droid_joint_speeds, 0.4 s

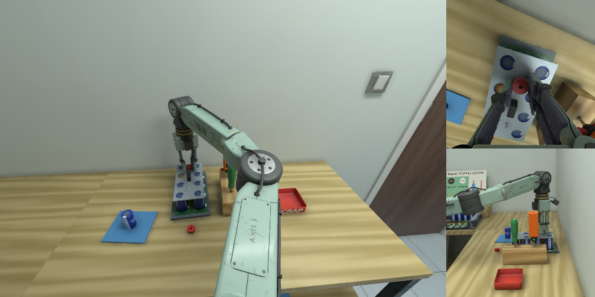R joints 37 100 -83 64 96 -101 -161, 856 -49 106, -1 0 -100, 17 -99 0, 26. Torso joints 600. Base. Camera 242 -24 552, 82 -23 -52, -27 -96 0

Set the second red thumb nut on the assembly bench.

[-0.18, 0.09, 0.06, -0.02, 0.05, -0.10, 0.29, 0.86, 0.000, 0.000, 0.000, 0.000]
